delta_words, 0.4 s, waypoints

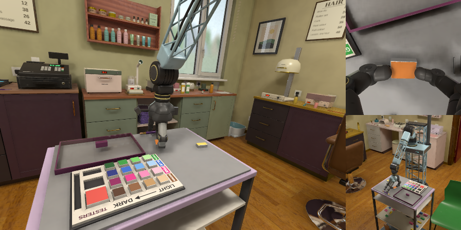R -31 303 615, 0 100 4, -21 -4 98, 38, tips 0 -32 158, 30 119 162, 0 29 160, -30 119 162. Base. Camera 329, 2 28 96, 100 -8 0

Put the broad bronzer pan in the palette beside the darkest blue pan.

R left 28 up 31 near 45 cw 9 close 15t500504499i500487509m500495498r500487509 B500500500
